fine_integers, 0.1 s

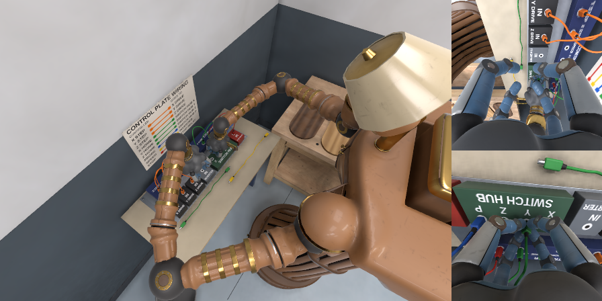R 655 -83 75, 15 -2 -99, 70 70 10, 9, tips 0 -15 177, 14 0 178, 1 13 178, -14 0 177. L 604 157 289, -2 -21 -98, 77 62 -15, 43, tips 0 31 179, 32 0 179, 0 -31 178, -32 0 179. Base. Camera 230 510 1221, 28 -46 -84, -86 -50 -1
65520,-8268,7547,11514,27639,671,884,0,-1514,17748,1433,-26,17764,83,1331,17761,-1434,20,17677,60419,15680,28895,12963,27659,-3025,4290,0,3130,17881,3157,-20,17889,-32,-3121,17849,-3162,2,17906,0,0,0

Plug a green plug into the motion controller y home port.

65576,-8320,6261,11512,27646,658,0,0,1372,15662,-2716,-24,14286,-90,-2775,14360,2549,-23,14396,60472,15669,28859,12967,27667,-3033,4288,0,3106,17803,3159,-82,17823,-24,-3132,17846,-3151,-6,17909,-6,-5,0
